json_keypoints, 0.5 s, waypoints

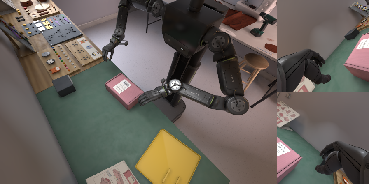R 459 -285 967, 45 24 -86, 85 18 50, 27, tips 12 20 105, 20 58 105, 5 59 105, -8 33 55, -18 33 50. L 471 116 946, 46 -18 -87, -81 31 -50, 35, tips 12 -15 105, 18 -63 105, 3 -63 105, -11 -64 102, -23 -66 92. Base. Camera 761 394 1629, -38 -42 -83, -78 63 4
{"right": {"points": [404.4, -312.9, 1070.3, 439.3, -288.8, 955.7, 478.8, -280.4, 978.9], "thumb": [12.4, 19.5, 104.5], "index": [19.7, 58.5, 104.9], "middle": [5.5, 58.9, 105.5], "ring": [-7.9, 33.3, 55.1], "little": [-17.8, 33.2, 50.2]}, "left": {"points": [415.8, 137.9, 1050.1, 449.2, 124.5, 932.3, 493.8, 107.2, 959.9], "thumb": [12.3, -15.2, 104.5], "index": [17.6, -63.3, 105.3], "middle": [3.5, -62.9, 105.4], "ring": [-10.5, -64.2, 102.4], "little": [-23.2, -65.6, 91.6]}, "base": [0.0, 0.0, 0.000]}

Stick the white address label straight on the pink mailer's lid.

{"done": true}
